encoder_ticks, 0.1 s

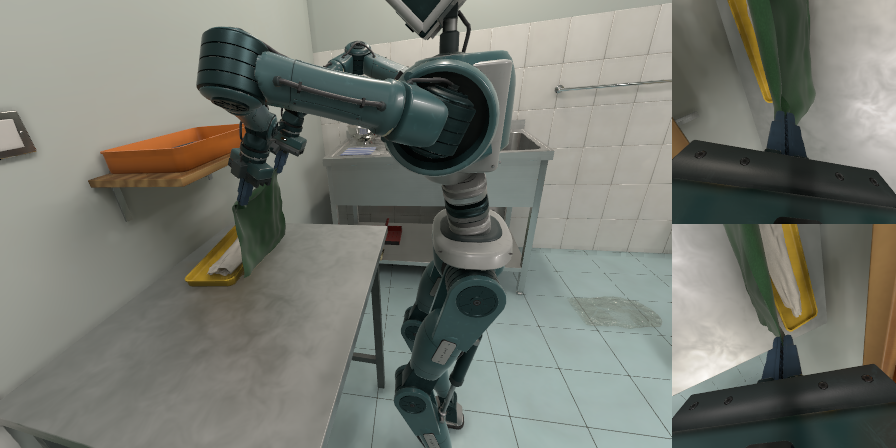R joints 120 28 -122 106 83 -59 -10, 526 -110 1086, 46 1 -89, 89 -1 46, 2. L joints 114 30 -118 107 77 -63 -31, 525 113 1068, 46 0 -89, -82 37 -43, 2. Torso joints 473. Base. Camera 55 773 1330, 29 -86 -42, -96 -27 -10
3410,2369,654,3256,2990,1380,1931,2,3340,2391,705,3261,2924,1336,1690,2,473,0,0,2048

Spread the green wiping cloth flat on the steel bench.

3407,2373,633,3307,2980,1390,1976,2,3323,2401,693,3305,2910,1338,1727,1,472,0,0,2048
